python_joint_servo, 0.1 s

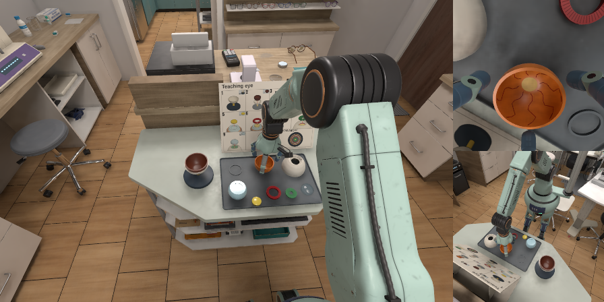R joints 7 39 92 1 41 -98, 521 -67 54, -1 -1 -100, -1 100 -1, 90, tips 0 -53 146, 46 26 147, -46 27 146. Torso joints 271. Base. Camera 49 194 718, 64 -14 -76, -21 -98 0
arm.servo_j([0.119, 0.681, 1.612, 0.015, 0.715, -1.709])
arm.gripper.move(0.090)
arm.move_thumb(0.000, -0.053, 0.146)
arm.move_index(0.046, 0.026, 0.147)
arm.move_middle(-0.046, 0.027, 0.146)
torso.move(0.271)
base.move(0.000, 0.000, 0.000)

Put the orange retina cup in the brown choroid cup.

arm.servo_j([0.119, 0.682, 1.612, 0.015, 0.713, -1.708])
arm.gripper.move(0.087)
arm.move_thumb(0.000, -0.051, 0.146)
arm.move_index(0.044, 0.025, 0.147)
arm.move_middle(-0.043, 0.025, 0.146)
